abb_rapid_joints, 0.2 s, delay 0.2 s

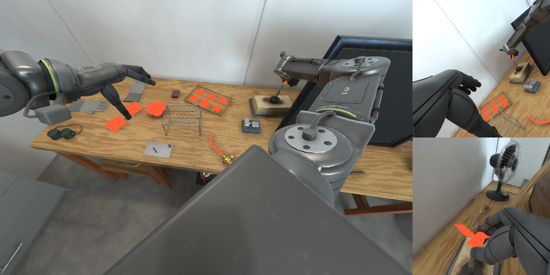R joints 65 90 -93 65 47 -59 147, 334 -814 1005, 41 -40 -82, -70 -71 0, 12, tips 12 27 105, 20 52 105, 5 52 105, -9 36 47, -18 35 43. L joints 113 33 -96 118 103 -29 16, 402 -89 1248, -1 -38 -93, -29 89 -36, 81, tips 13 10 103, 18 -89 104, 3 -90 105, -11 -90 102, -24 -88 86. Torso joints 817. Base. Head -40 57. Camera 106 -48 1473, 41 -35 -84, -64 -77 0
T_ROB_R: MoveAbsJ [65.3,89.6,-93.0,64.9,46.6,-59.1,147.2], vmax, fine, tool0;
T_ROB_R: g_MoveTo 12.4;
T_ROB_R: Set_thumb [11.8,26.9,104.5];
T_ROB_R: Set_index [19.6,52.1,105.1];
T_ROB_R: Set_middle [4.8,51.7,105.4];
T_ROB_R: Set_ring [-8.7,35.9,47.3];
T_ROB_R: Set_little [-18.3,35.4,42.8];
T_ROB_L: MoveAbsJ [112.9,33.4,-96.0,117.6,103.3,-28.9,15.8], vmax, fine, tool0;
T_ROB_L: g_MoveTo 80.6;
T_ROB_L: Set_thumb [12.6,10.4,103.3];
T_ROB_L: Set_index [17.7,-89.0,104.3];
T_ROB_L: Set_middle [3.3,-89.5,105.2];
T_ROB_L: Set_ring [-10.5,-90.1,102.1];
T_ROB_L: Set_little [-23.6,-87.9,85.7];
Set_torso [817.1];
Set_base [0.0,0.0,0.0];
Set_head [-40.1,57.3];

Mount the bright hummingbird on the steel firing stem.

T_ROB_R: MoveAbsJ [63.5,87.0,-94.0,61.2,47.3,-56.7,148.3], vmax, fine, tool0;
T_ROB_R: g_MoveTo 0.5;
T_ROB_R: Set_thumb [12.4,35.9,102.2];
T_ROB_R: Set_index [19.0,46.8,104.4];
T_ROB_R: Set_middle [4.7,48.3,103.5];
T_ROB_R: Set_ring [-9.0,35.3,47.1];
T_ROB_R: Set_little [-17.9,35.5,42.6];
T_ROB_L: MoveAbsJ [112.9,33.4,-96.0,117.6,103.3,-28.9,15.9], vmax, fine, tool0;
